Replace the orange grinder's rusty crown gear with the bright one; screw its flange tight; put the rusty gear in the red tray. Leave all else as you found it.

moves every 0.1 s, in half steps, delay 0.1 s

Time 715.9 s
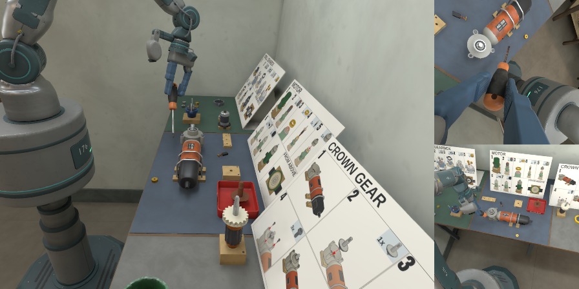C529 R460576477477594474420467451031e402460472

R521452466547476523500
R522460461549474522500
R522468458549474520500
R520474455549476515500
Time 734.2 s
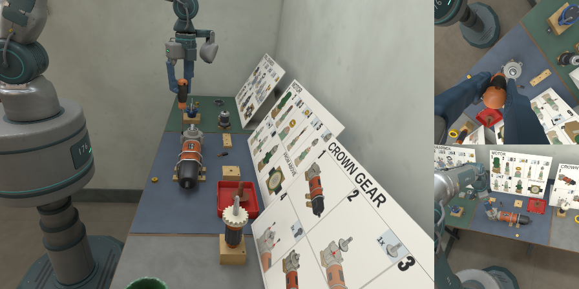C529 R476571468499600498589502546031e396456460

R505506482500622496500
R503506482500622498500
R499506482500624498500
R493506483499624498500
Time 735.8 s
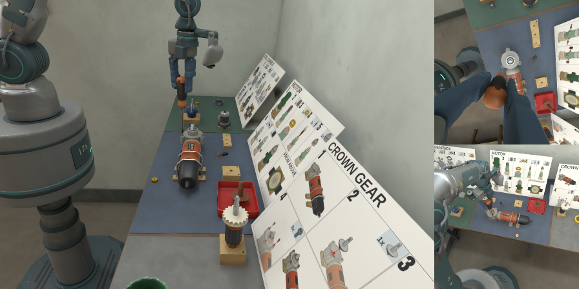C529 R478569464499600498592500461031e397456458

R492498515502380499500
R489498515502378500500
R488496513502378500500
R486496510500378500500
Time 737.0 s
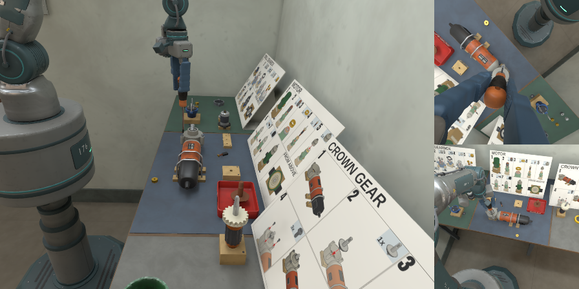C529 R470569467502600500440501580031e390453459

R494498483499378501500
R498496482500378500500
R501496482500378500500
R504496485500386500500
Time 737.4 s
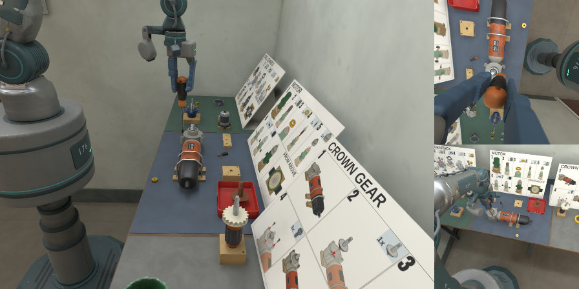C529 R469569464501600501400501505031e390453458

R502498492498426500500
R501498496498470499500
R498498499
hold
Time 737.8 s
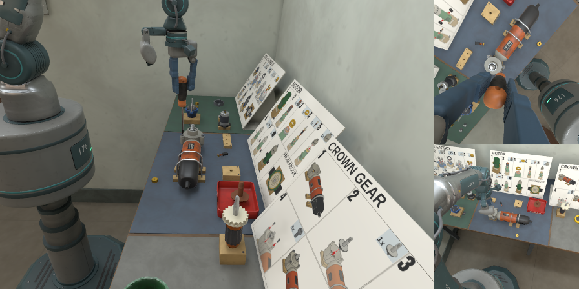C529 R470569462500600500407500462031e390453457

hold
R497502501503506499500
R495506502503510499500
R496510500
R497508501500510500500
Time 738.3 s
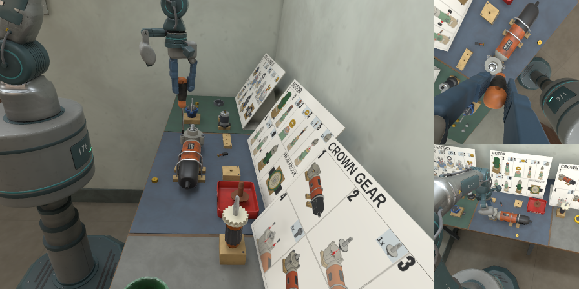C529 R470570462501600501406501466031e390453457

R495510507500548500500
R494512513500592500500
R494512517500616500500
R498512518500620500500
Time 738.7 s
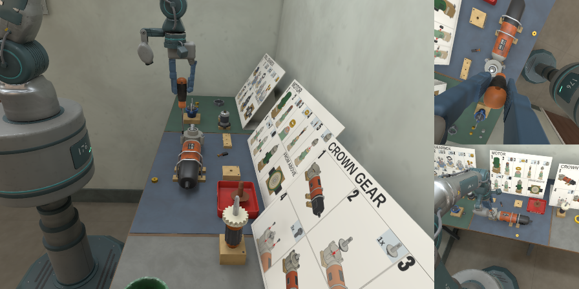C529 R469570464501600500400501509031e390453458

R501512516502622500500
R504512514504622498500
R507512512503622498500
R511512512503622497500
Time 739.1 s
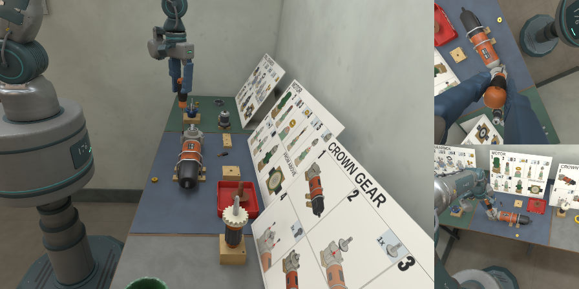C529 R470570467502600499434502575031e391454459

R513512510502622497500
R513512506503620497500
R514512501502620496500
R514512498503622495500
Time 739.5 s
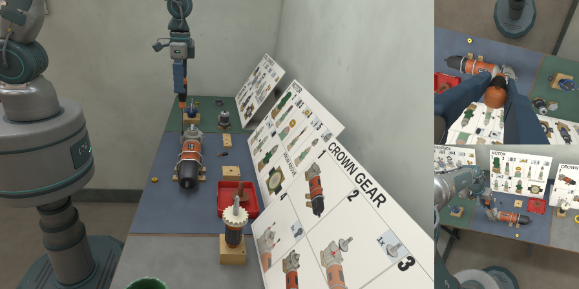C529 R473571469501600497524503597031e394455460

R513512495502622495500
R512512492501622494500
R511512489501622496500
R509512486500622496500
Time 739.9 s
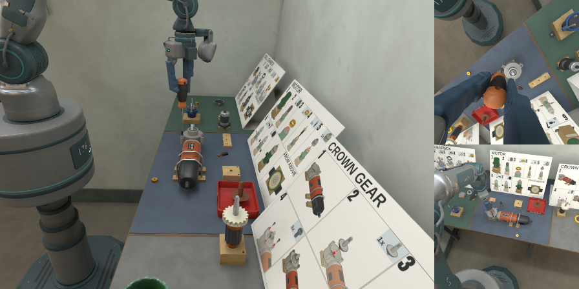C529 R476571468499600497584502553031e396456460

R504512484499622496500
R500510484499622494500
R496510482499622494500
R495512483499622496500
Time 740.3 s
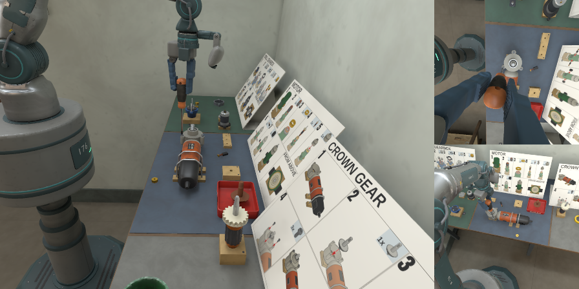C529 R477571465498600498595501470031e398457459

R491512484500622496500
R488510487499614496500
R490500493500574497500
R495490498
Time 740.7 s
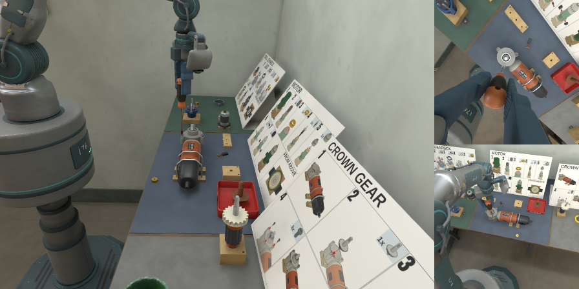C529 R476571461498600500534501406031e397456457

R497488501498506499500
R496490501498492499500
R501496504500452500500
R506498508502408501500
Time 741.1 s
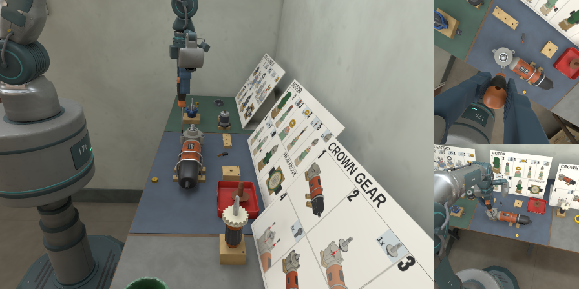C529 R476570461498600499531500405031e396456457

R508498512500384500500
R506498516501378498500
R501496518501378499500
R495496516503380501500
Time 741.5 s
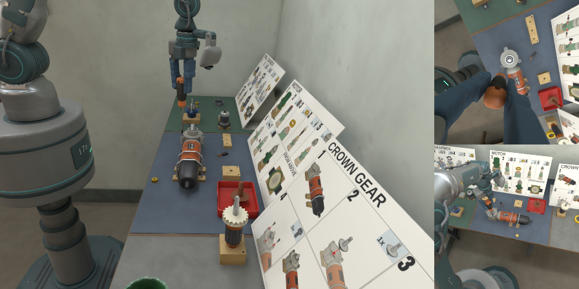C529 R477570464499600498587500451031e397456458

R492498515500380500500
R491498515500378500500
R488496513502378500500
R484496509501378503500
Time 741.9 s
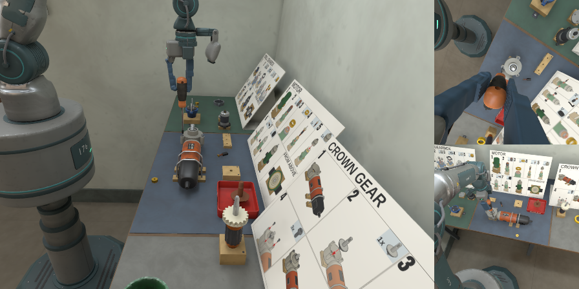C529 R476570468501600498589500545031e395455460

R482498505501378503500
R480498503501378501500
R481498500501380502500
R482496496501378502500
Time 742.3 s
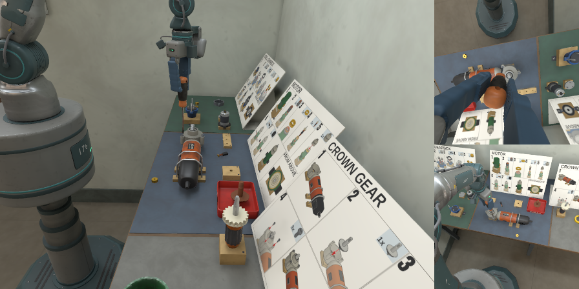C529 R474570469501600499533501594031e393455460

R483496492500378500500
R485498489500378500500
R486498485499378502500
R490498485499378502500
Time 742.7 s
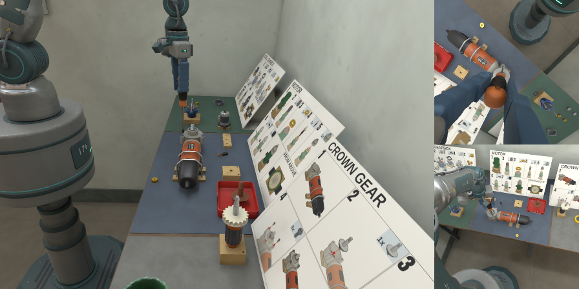C529 R470570467502600500449501586031e390453459

R494496483500378500500
R496498483500378500500
R500496483500378500500
R504498485498386500500
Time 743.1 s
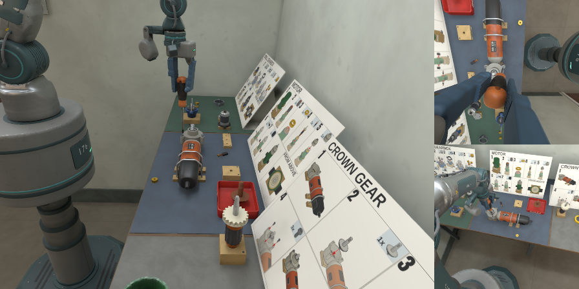C529 R469570464501600501400501505031e390453457

R505498490498426500500
R501498496
R498496499501496498500
hold
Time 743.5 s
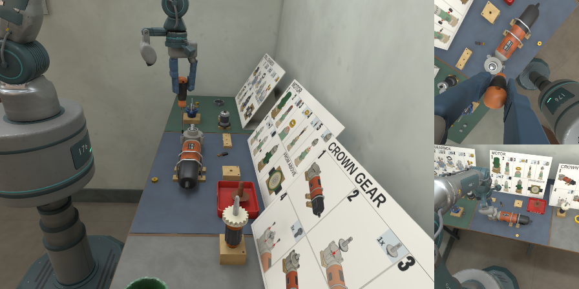C529 R470570462500600500407500462031e390453457

hold
R496502500500504500500
R496508500500510500500
R496510500
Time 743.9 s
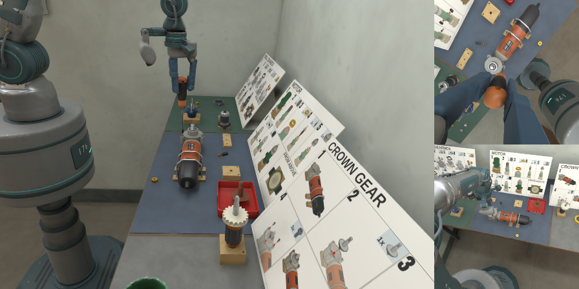C529 R470570462501600500407501464031e390453457

R497510501500510500500
R495508507500548500500
R494508513500592500500
R495506515500616498500
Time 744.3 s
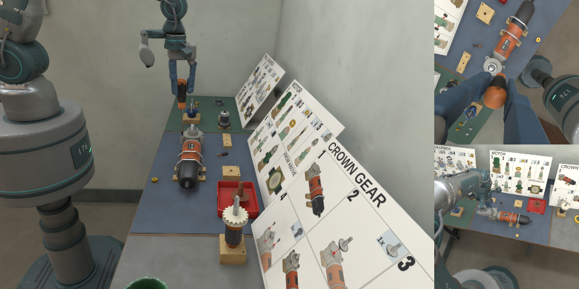C529 R470571462501600500402501479031e391454457

R498506516502620498500
R501506516502622498500
R505506515503622497500
R508506514502622496500
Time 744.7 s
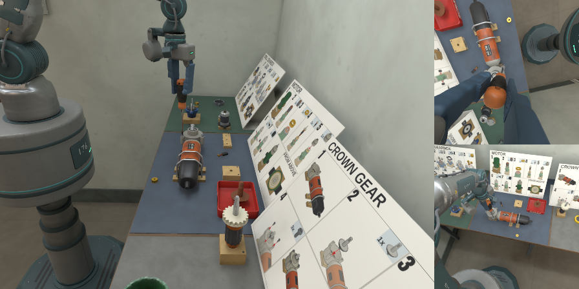C529 R469571466501600499426501567031e391454459

R512506511503620497500
R514506508502620496500
R515506505501622496500
R516506501500622494500
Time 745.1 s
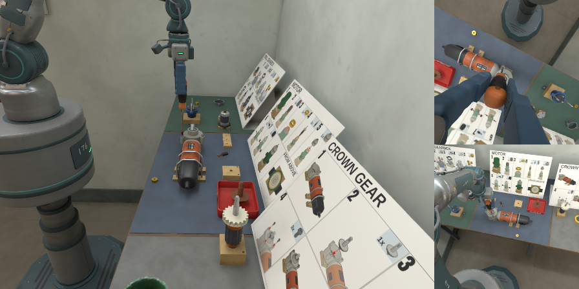C529 R472571469501600498503502600031e394455460

R516506496501622496500
R514506492500622496500
R512506490499622496500
R510506487499620496500
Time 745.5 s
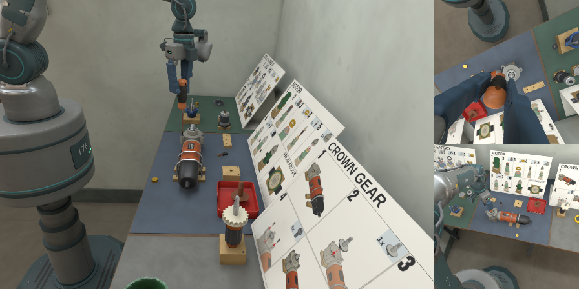C529 R475571468500600498578501562031e396456460

R508506484498620496500
R504506482499622497500
R500506482498622498500
R496506482498622498500
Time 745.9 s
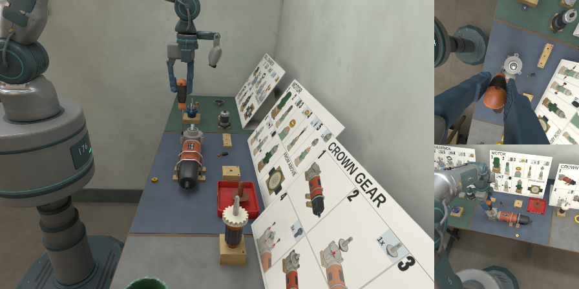C529 R477571466499600498600501492031e398457459

R492506482497622499500
R488506484499622498500
R485504487499614499500
R490496493497574500500
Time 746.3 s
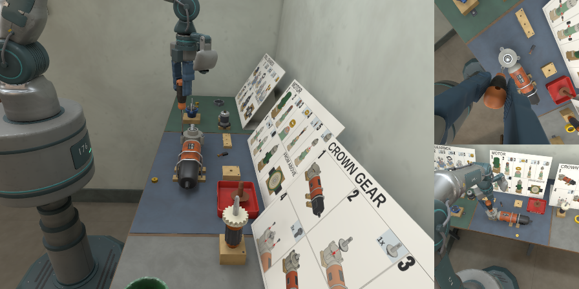C529 R476571462499600500549500413031e397456457

R495486498
R496484501
R496488501500492500500
R501496504502452501500
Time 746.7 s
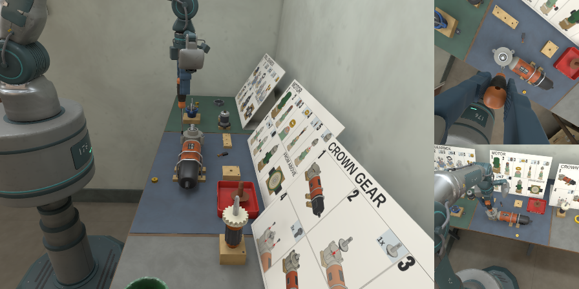C529 R475570461498600499530500404031e396456457

R508498509502408501500
R509498513501384498500
R506496516501380498500
R499496517501378499500
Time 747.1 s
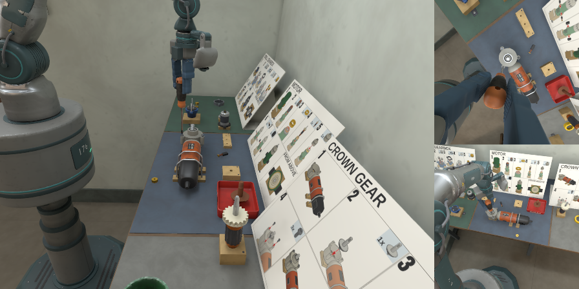C529 R477570463498600499574500433031e397456458

R495498516502378499500
R492498515502380499500
R491498515502380502500
R488496513502378502500
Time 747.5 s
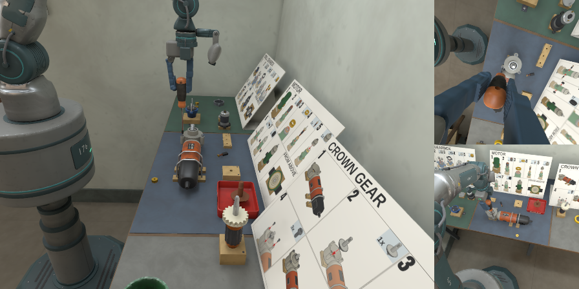C529 R477570466500600498599500514031e396456459

R486498510502378501500
R482496505500378500500
R480496503500378500500
R481496500501378502500
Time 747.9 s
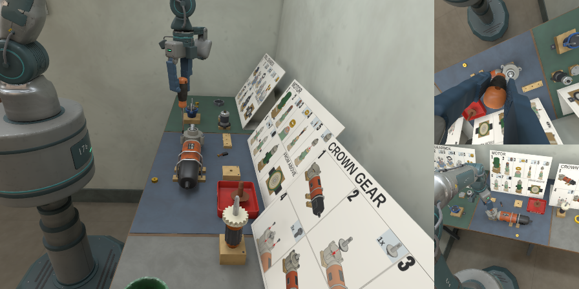C529 R474570468501600499543501590031e393454460

R482498496501378502500
R483498492500378502500
R483498488500378502500
R486498485499378502500
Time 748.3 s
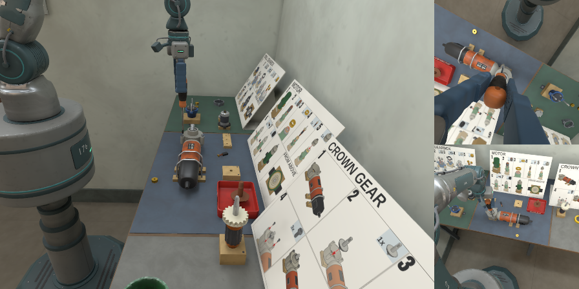C529 R471570468501600500459501591031e390453459

R490498485500378500500
R494496483500378500500
R498496482500378500500
R502496482500378500500
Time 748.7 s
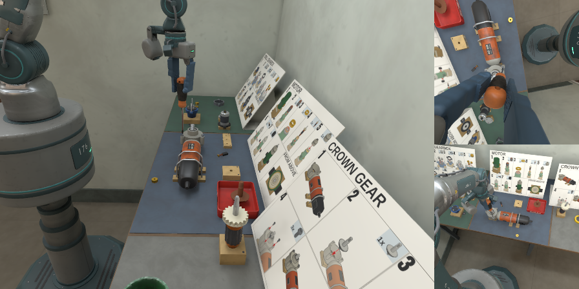C529 R469570465501600500407501537031e390453458

R504498485500386500500
R503498490498428500500
R499498496498472499500
hold
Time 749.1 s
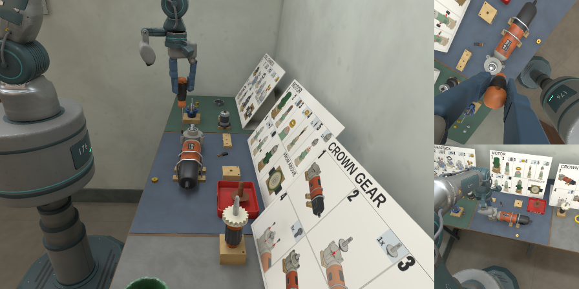C529 R470570462500600500407500463031e390453457

R497496501501500498500
hold
hold
R498502499
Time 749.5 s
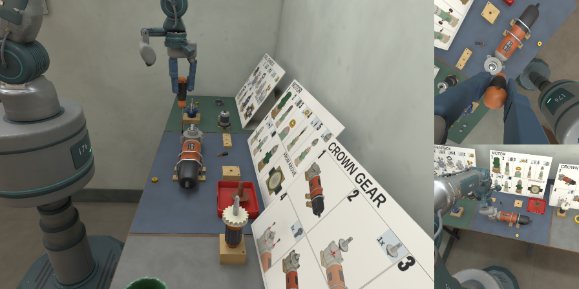C529 R470570462501600500407501462031e390453457

R497506501
R497510501
R497510501500506500500
R495508507501548498500
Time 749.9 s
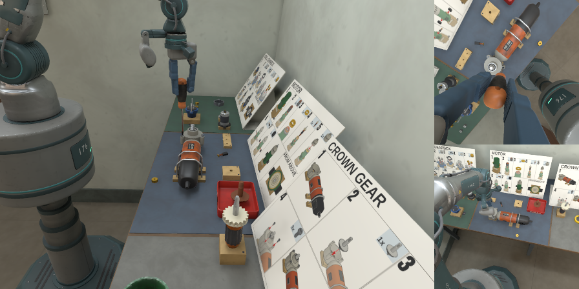C529 R470571462501600500407501463031e391454457

R493506512501592498500
R495506517501618498500
R499506518502622498500
R502506516504622497500
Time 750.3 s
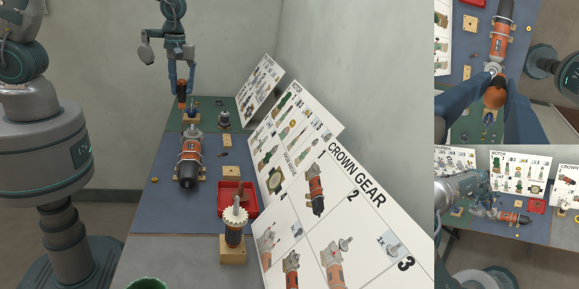C529 R469571464501600499401501515031e391454458

R504506516503622497500
R507506514502624496500
R512506514501624496500
R514506508502622497500
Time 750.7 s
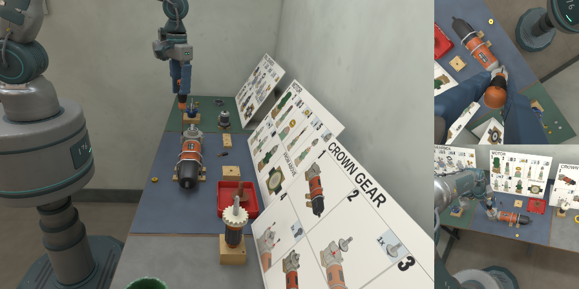C529 R470572468501600498458502591031e392454460

R515506505501622496500
R516506500501622494500
R516506498499622494500
R514506493500624494500
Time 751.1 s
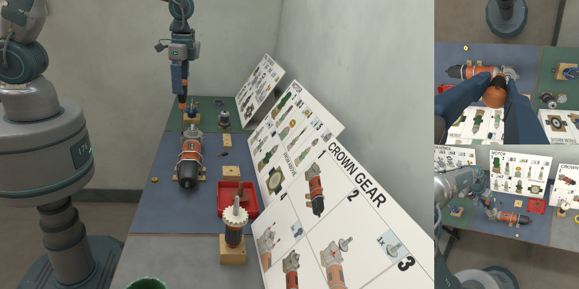C529 R473572469500600498533502595031e395455460

R514506489500624496500
R512506486499622496500
R508506484498622496500
R505506482497624497500
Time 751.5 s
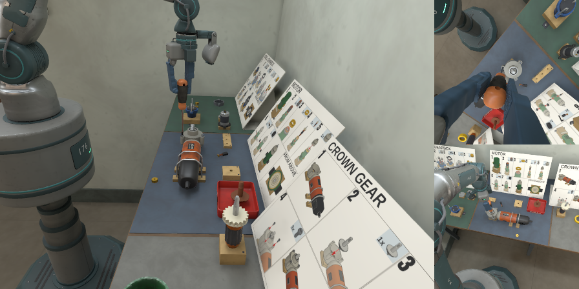C529 R477572467499600498593502536031e397457460

R501506482499624496500
R497506482498622496500
R493506483498622499500
R488506484499624498500
